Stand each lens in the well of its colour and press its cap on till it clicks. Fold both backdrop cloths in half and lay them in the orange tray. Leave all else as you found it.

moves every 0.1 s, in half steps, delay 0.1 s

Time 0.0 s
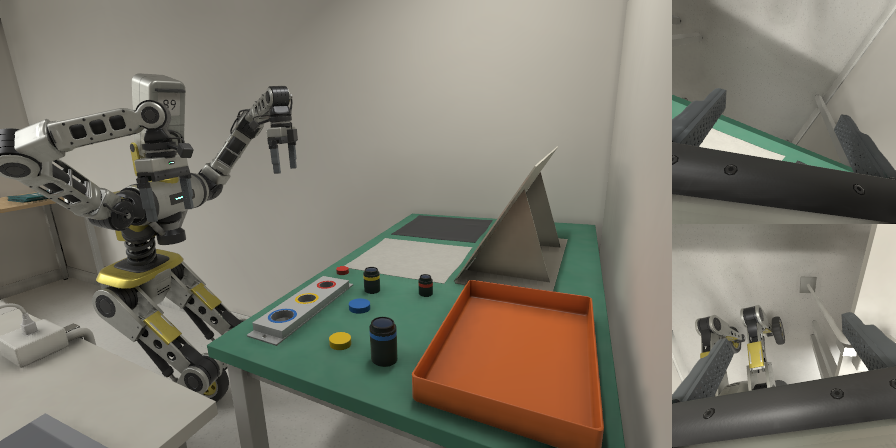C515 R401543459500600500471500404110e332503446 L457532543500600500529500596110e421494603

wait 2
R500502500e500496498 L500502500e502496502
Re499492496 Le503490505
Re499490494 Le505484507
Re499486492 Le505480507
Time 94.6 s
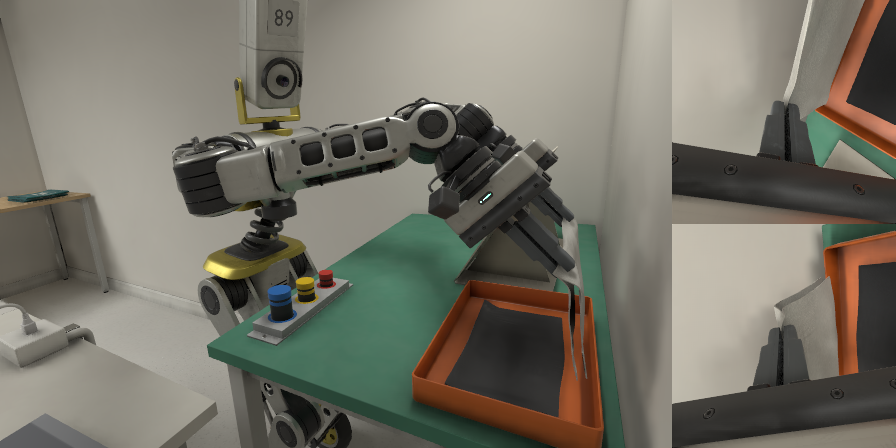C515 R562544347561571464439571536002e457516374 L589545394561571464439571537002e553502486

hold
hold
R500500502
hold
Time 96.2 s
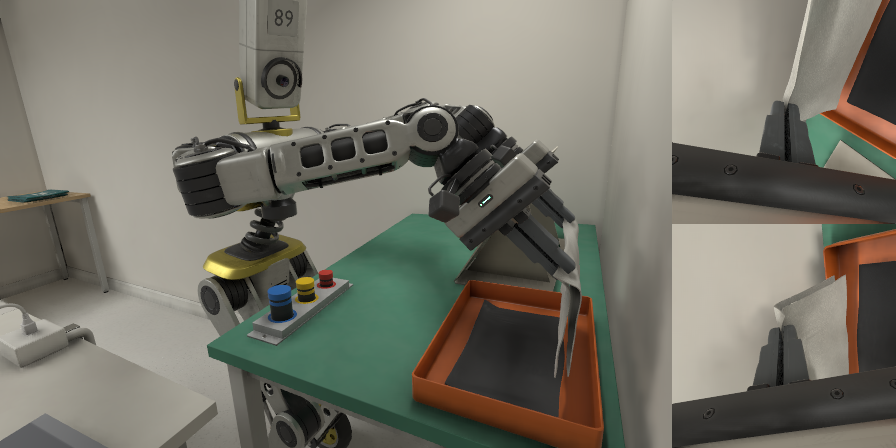C515 R562544347561570464439571536002e457516374 L590545394561571464439570537002e553502486

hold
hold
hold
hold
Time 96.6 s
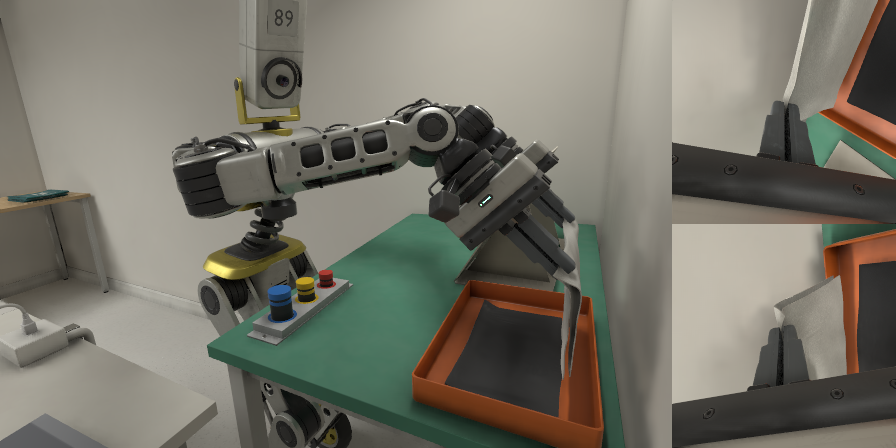C515 R562544347561570464439571536002e457516374 L590545394561571464439570537002e553502486

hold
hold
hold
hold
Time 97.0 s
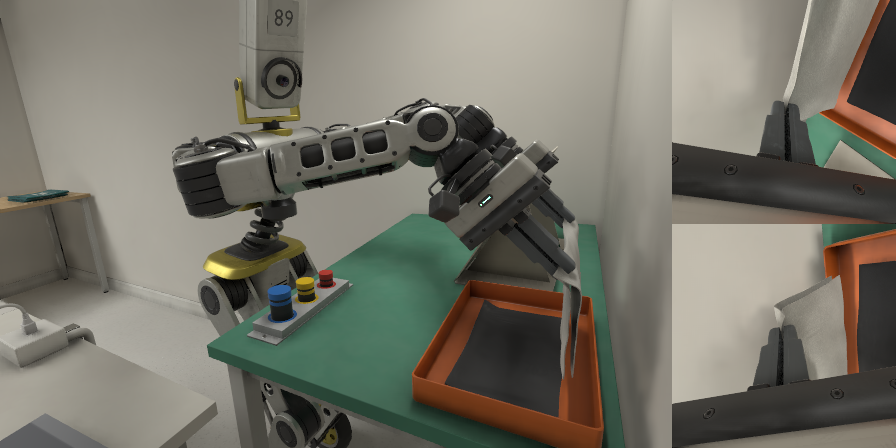C515 R562544347561570464439571536002e457516374 L590545394561571464439570537002e553502486

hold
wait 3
R500516500 L500516500
R500534500 L500534500
R498552500 L500554500
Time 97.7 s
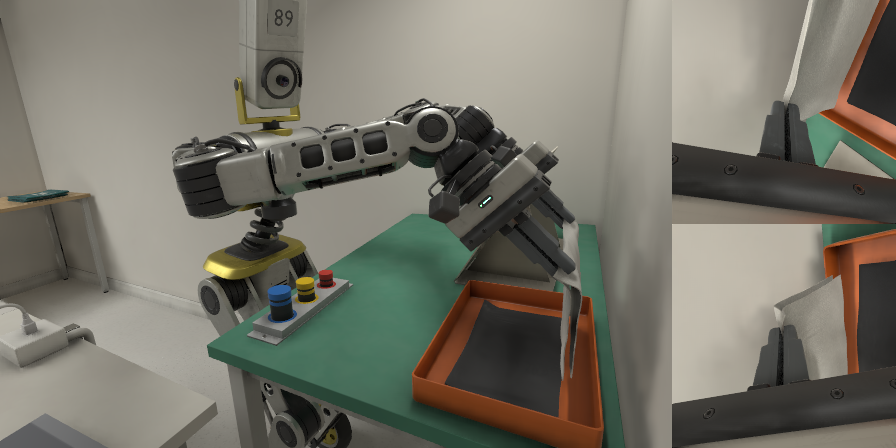C515 R562545347561570464440571536002e457517374 L590546394561571464439570537002e553503486

R494562503500500502500 L495562503
R482562510505500509500 L482560512505500509500
R471554518510500516500 L469552518510500518500
R462548523513500520500 L462548523513500520500
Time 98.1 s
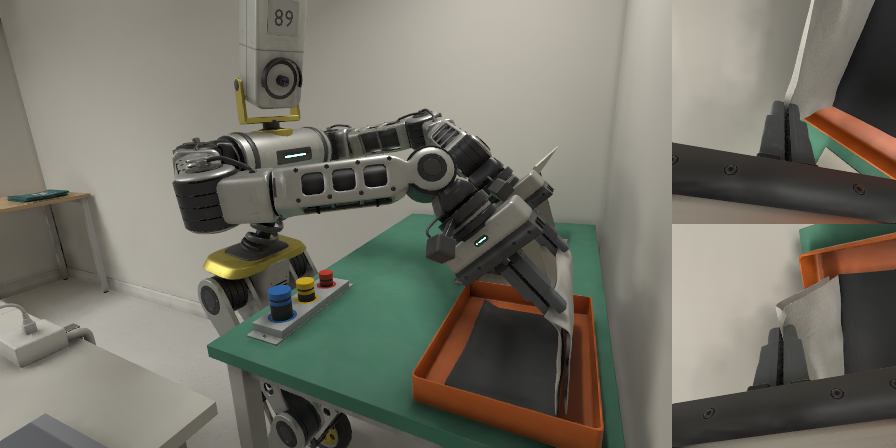C515 R559560349558574466436567538002e455522374 L587560396557575466436567538002e554509486

R460548525513500522500 L460548525513500520500
R460548525513500522500 L460548525513500522500
R460548525513500522500 L462546525513500522500
R460546525513500520500 L460546525513500522500
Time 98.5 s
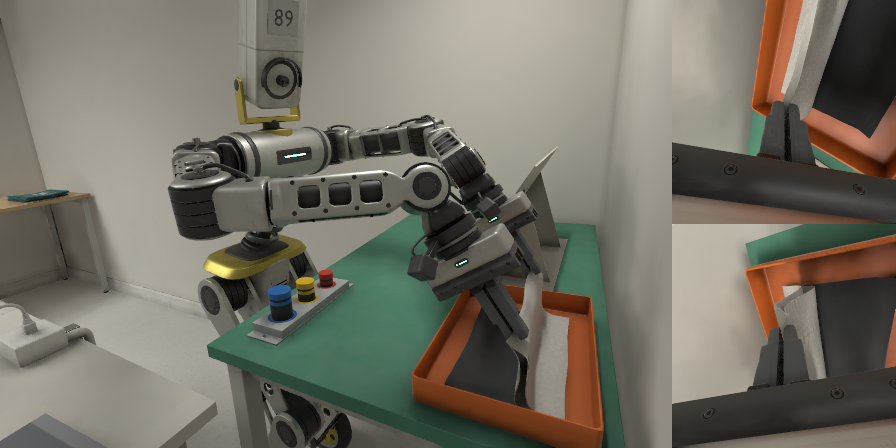C515 R550570354544586473427552544002e453524373 L578571401544586474427552544002e555513487

R460546525513500520500 L460546525513500520500
R460546525513500522500 L460546525513500520500
R462544525513500520500 L462544525513500520500
R469536520510500516500 L469536520510500518500
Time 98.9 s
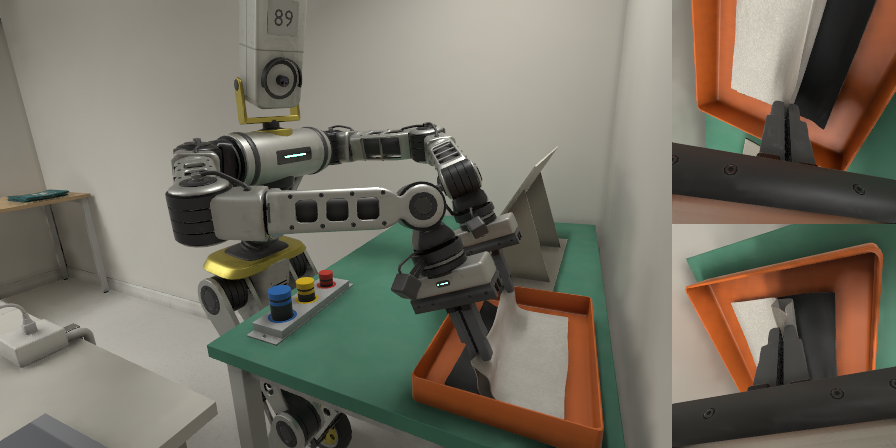C515 R542579359532593481420537548002e453526373 L570580406532593481420537548002e555516487

R476526515508500513500 L476526515508500513500
R487514508 L487514508
hold
hold
